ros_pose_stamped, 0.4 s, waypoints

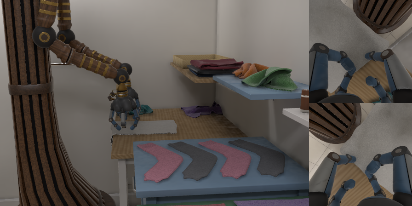R 349 -150 777, 7 13 -99, 97 -25 4, 47, tips 0 -32 177, 34 0 132, 0 35 179, -34 0 133. L 406 66 780, 1 -14 -99, -97 25 -4, 47, tips 0 32 177, 34 0 132, 0 -35 179, -34 0 132. Camera 46 -1943 1282, 25 95 -20, 97 -26 -1
right_pose: {position: {x: 0.3489, y: -0.1498, z: 0.7775}, orientation: {x: -0.786, y: -0.613, z: -0.066, w: 0.028}}
right_gripper: {position: 0.0470}
right_thumb: {thumb_x: 0.0000, thumb_y: -0.0317, thumb_z: 0.1768}
right_index: {index_x: 0.0340, index_y: 0.0001, index_z: 0.1322}
right_middle: {middle_x: 0.0000, middle_y: 0.0349, middle_z: 0.1788}
right_ring: {ring_x: -0.0340, ring_y: -0.0002, ring_z: 0.1327}
left_pose: {position: {x: 0.4061, y: 0.0662, z: 0.7798}, orientation: {x: 0.611, y: -0.788, z: 0.059, w: 0.042}}
left_gripper: {position: 0.0472}
left_thumb: {thumb_x: 0.0000, thumb_y: 0.0320, thumb_z: 0.1771}
left_index: {index_x: 0.0343, index_y: -0.0004, index_z: 0.1320}
left_middle: {middle_x: 0.0001, middle_y: -0.0348, middle_z: 0.1787}
left_ring: {ring_x: -0.0338, ring_y: 0.0002, ring_z: 0.1322}

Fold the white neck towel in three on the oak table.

right_pose: {position: {x: 0.3493, y: -0.1495, z: 0.7583}, orientation: {x: -0.786, y: -0.614, z: -0.067, w: 0.027}}
right_thumb: {thumb_x: 0.0000, thumb_y: -0.0315, thumb_z: 0.1767}
right_index: {index_x: 0.0344, index_y: 0.0002, index_z: 0.1322}
right_middle: {middle_x: -0.0001, middle_y: 0.0350, middle_z: 0.1788}
right_ring: {ring_x: -0.0344, ring_y: -0.0002, ring_z: 0.1328}
left_pose: {position: {x: 0.4062, y: 0.0668, z: 0.7598}, orientation: {x: 0.612, y: -0.788, z: 0.060, w: 0.041}}
left_gripper: {position: 0.0466}
left_thumb: {thumb_x: 0.0000, thumb_y: 0.0319, thumb_z: 0.1770}
left_index: {index_x: 0.0340, index_y: -0.0004, index_z: 0.1324}
left_middle: {middle_x: 0.0001, middle_y: -0.0344, middle_z: 0.1785}
left_ring: {ring_x: -0.0335, ring_y: 0.0004, ring_z: 0.1330}
